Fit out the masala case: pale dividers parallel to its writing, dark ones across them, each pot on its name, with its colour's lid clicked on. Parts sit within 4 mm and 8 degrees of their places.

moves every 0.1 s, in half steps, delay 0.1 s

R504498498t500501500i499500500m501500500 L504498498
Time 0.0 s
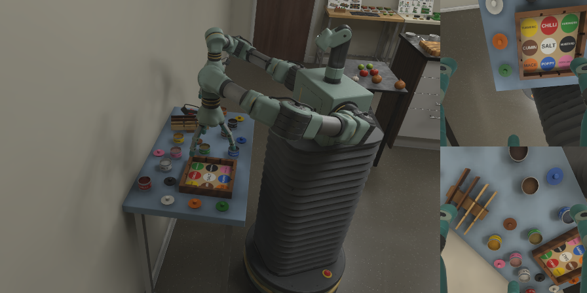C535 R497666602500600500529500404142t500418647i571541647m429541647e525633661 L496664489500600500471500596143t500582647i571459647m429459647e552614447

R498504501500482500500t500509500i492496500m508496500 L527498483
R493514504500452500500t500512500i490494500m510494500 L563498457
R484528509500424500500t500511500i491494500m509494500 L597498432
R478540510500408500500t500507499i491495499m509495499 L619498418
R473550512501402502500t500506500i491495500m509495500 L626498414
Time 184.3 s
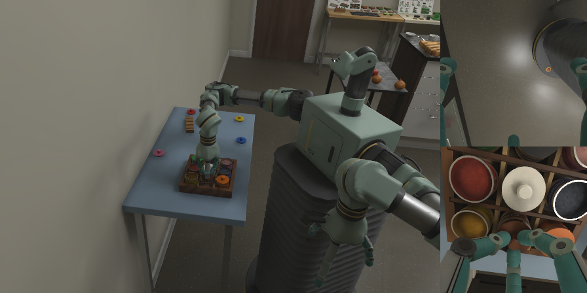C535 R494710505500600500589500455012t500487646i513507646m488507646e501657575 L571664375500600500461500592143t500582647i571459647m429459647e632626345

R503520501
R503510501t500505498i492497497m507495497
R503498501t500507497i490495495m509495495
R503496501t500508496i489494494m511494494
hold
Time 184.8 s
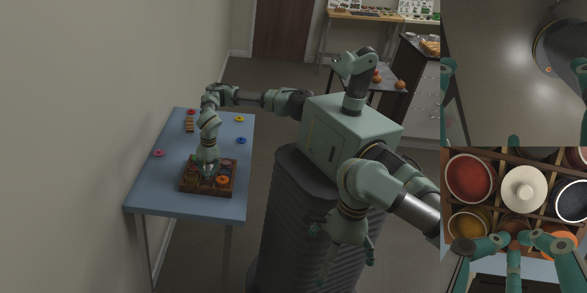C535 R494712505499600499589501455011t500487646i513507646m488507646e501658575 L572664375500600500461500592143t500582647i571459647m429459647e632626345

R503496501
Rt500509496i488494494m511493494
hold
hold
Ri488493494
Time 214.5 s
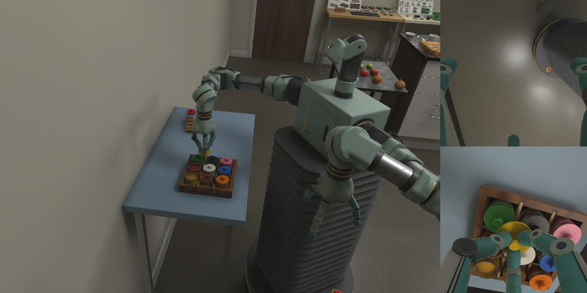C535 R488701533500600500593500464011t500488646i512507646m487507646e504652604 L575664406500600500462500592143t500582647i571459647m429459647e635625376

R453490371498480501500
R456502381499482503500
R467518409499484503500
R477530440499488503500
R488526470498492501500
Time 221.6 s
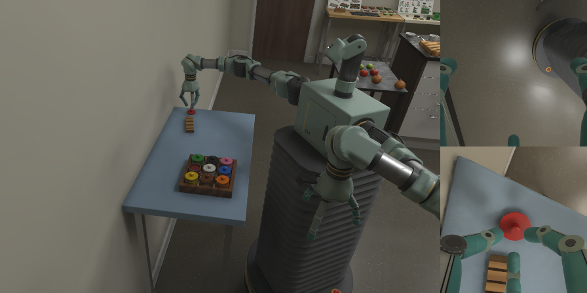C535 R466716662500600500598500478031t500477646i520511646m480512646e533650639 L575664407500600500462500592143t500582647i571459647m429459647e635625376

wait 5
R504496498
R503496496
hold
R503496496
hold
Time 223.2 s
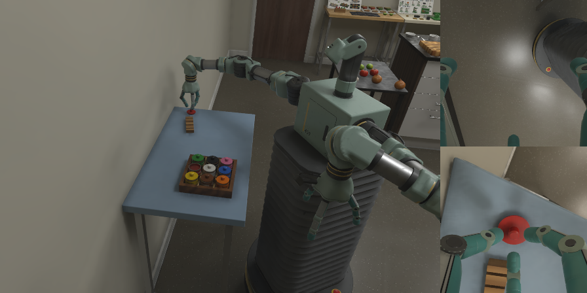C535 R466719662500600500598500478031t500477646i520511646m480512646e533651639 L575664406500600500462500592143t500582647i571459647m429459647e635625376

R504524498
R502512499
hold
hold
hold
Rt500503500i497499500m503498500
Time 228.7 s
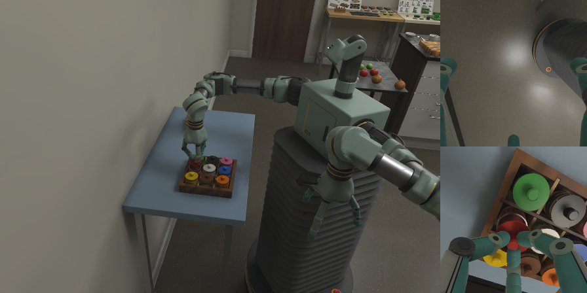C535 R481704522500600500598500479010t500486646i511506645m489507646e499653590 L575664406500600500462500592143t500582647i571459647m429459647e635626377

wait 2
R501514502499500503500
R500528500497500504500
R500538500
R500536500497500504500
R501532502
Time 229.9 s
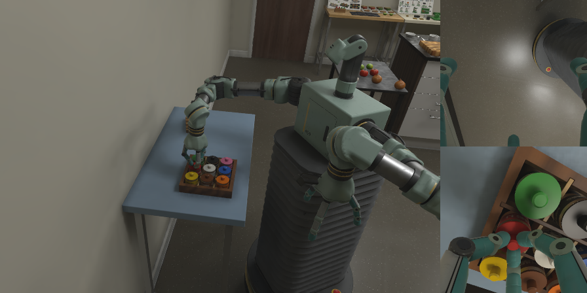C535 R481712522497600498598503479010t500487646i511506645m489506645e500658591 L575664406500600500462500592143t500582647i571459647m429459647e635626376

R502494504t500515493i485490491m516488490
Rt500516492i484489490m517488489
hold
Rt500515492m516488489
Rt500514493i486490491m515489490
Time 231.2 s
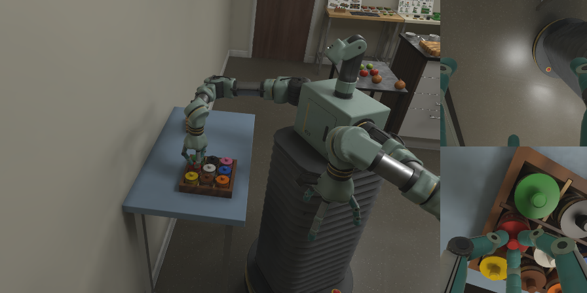C535 R481711522498600499598502479015t500484646i513507646m487508646e499657591 L575664406500600500462500592143t500582647i571459647m429459647e635626377

R507452505t500488500i511506500m490506500
R518424513t500481501i518510501m483510501
R531404524t500476500i523513501m477513501
R540390533t500474500i524514501m475514501
R545386537t500480500i519511500m481511500
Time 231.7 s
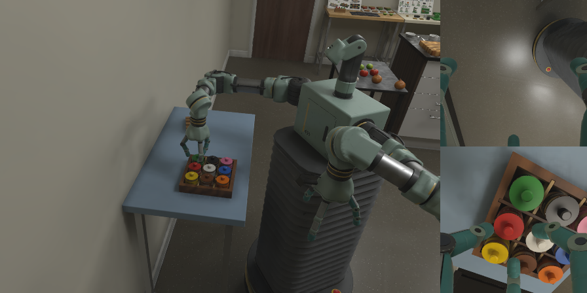C535 R483700524497600499598502479062t500460647i533519647m467519647e499652593 L575664406500600500462500592143t500582647i571459647m429459647e635626377

R545388537
R542394536
R537412530
R528432523
R519458515
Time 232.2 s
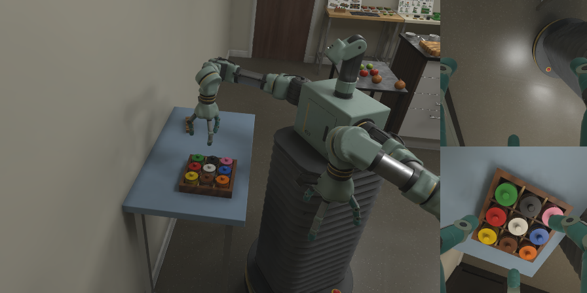C535 R491680531497600499598502479095t500444647i548527647m452528647e502639599 L575664406500600500462500592143t500582647i571459647m429459647e635626377

hold
R505490504
hold
hold
hold
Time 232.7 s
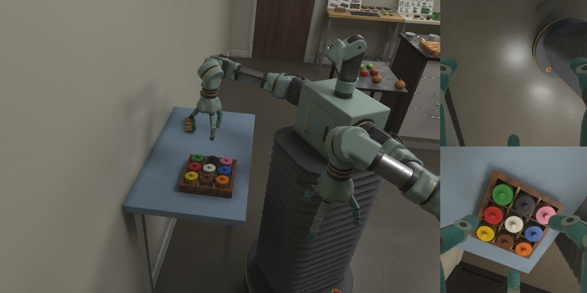C535 R493676532498600499598502479096t500444647i548528647m452528647e502636600 L575664406500600500462500592143t500582647i571459647m429459647e635626376

hold
hold
hold
hold
hold
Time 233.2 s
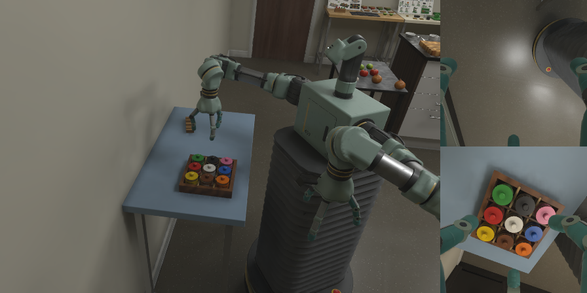C535 R493676532498600499598502479096t500444647i548528647m452528647e502636600 L575664406500600500462500592143t500582647i571459647m429459647e635626376

done
